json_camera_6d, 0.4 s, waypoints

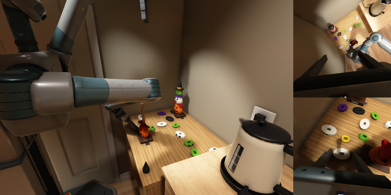R -96 205 981, 50 64 59, 54 30 -78, 83. L -8 -472 795, 10 92 37, -9 38 -92, 128. Base. Camera 577, -3 -92 -38
{"right": {"position": [-0.096, 0.205, 0.981], "rotation": [0.677, -0.709, 0.196, 0.542, 0.302, -0.784], "gripper": 0.083}, "left": {"position": [-0.008, -0.472, 0.795], "rotation": [0.991, -0.061, -0.123, -0.091, 0.379, -0.921], "gripper": 0.128}, "base": [0.000, 0.000, 0.000]}

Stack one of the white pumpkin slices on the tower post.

{"right": {"position": [-0.096, 0.205, 0.982], "rotation": [0.678, -0.709, 0.196, 0.543, 0.302, -0.784], "gripper": 0.064}, "left": {"position": [-0.008, -0.472, 0.794], "rotation": [0.991, -0.059, -0.122, -0.091, 0.380, -0.921], "gripper": 0.128}, "base": [0.000, 0.000, 0.000]}
